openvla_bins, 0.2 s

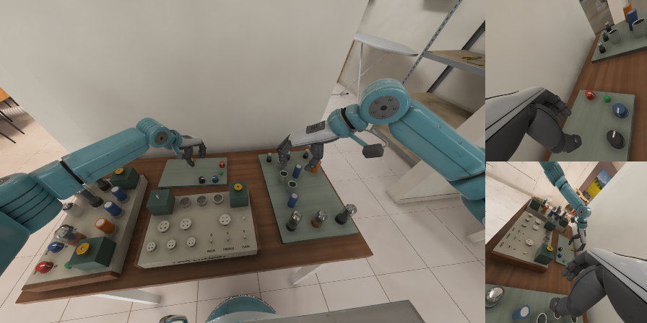R 149 7 456, -1 69 73, -94 -26 24, 46, tips 15 17 124, 21 77 125, 4 77 125. L -182 -9 658, 1 69 73, -48 64 -60, 40, tips 15 -19 124, 22 -74 126, 4 -74 126. Base. Head -6 47. Camera 551, 0 -69 -73

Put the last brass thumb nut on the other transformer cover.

128 128 128 128 128 128 122 128 128 128 128 128 128 128 128 128 106 121 152 127 127 129 107 128 128 128 128 128 128 128 128 128 128 128 128 128 128
